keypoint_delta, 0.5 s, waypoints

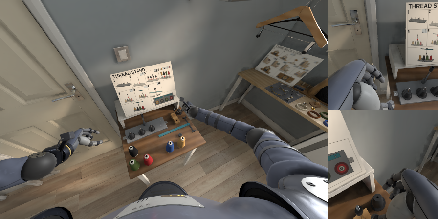R 131 658 549, -48 82 31, 55 1 84, 37, tips 15 11 124, 15 83 125, 6 44 74, -10 41 66, -21 39 59. L -319 495 233, 47 82 34, 59 0 -81, 27, tips 15 -18 124, 15 -76 125, 6 -43 74, -10 -40 66, -21 -40 59. Base. Camera 766, 0 77 63, 100 0 0

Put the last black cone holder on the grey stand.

R517529524502499507499499499t500500500i500500500m500500500l500500500 L500500500502501496497501504t500500500i500500500m500500500r500500500l499500499 B500500500
